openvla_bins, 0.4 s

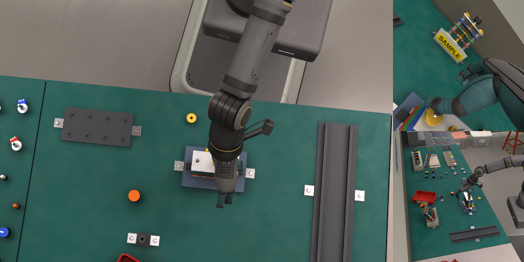R 62 105 1234, 2 21 98, -12 97 -20, 55, tips 37 7 102, 18 75 106, 3 75 105. Base. Camera 1344, -1 -21 -98

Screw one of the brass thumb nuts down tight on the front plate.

149 101 139 128 128 128 181 122 126 127 128 128 128 128 128 128 128 128 128
